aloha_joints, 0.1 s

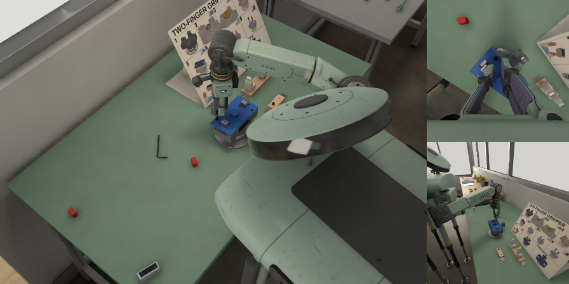R joints 91 112 -66 120 -59 98 -20, 557 -148 147, 0 0 -100, 82 -57 0, 13. Torso joints 609. Base. Camera -106 454 1173, 45 -39 -80, -65 -76 0
[1.593, 1.953, -1.156, 2.092, -1.029, 1.708, -0.349, 0.11, 0.609, 0.000, 0.000, 0.000]

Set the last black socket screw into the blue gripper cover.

[1.660, 1.946, -1.161, 2.029, -1.046, 1.740, -0.361, 0.17, 0.609, 0.000, 0.000, 0.000]
